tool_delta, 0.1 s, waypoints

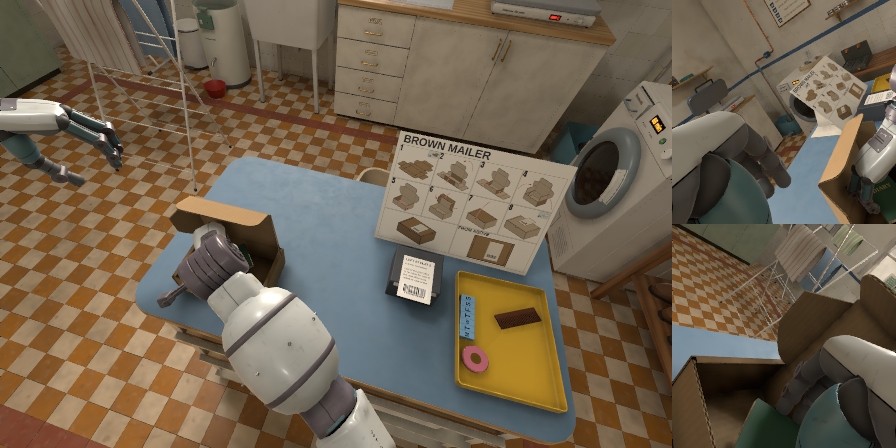R -236 652 390, 6 98 20, -46 -15 87, 60, tips 21 12 153, 30 92 154, 6 92 154. L -433 410 436, 28 95 10, -84 30 -45, 56, tips 21 -20 153, 30 -96 155, 6 -97 155. Base. Camera 730, 4 79 61, 100 -5 0

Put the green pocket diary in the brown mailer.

R505495527511511500486t501512500i500494499m500496499 L500500500499500499501t500500500i500500500 B500500500
